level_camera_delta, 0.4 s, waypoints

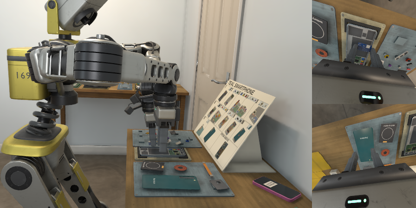R 33 296 777, 0 100 0, -10 0 99, 40. L 8 376 1026, 11 99 0, -10 1 100, 38. Base. Camera 423, 1 22 98, 100 -5 0

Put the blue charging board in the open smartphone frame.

R500500500 L477514465500501512498 B500500500
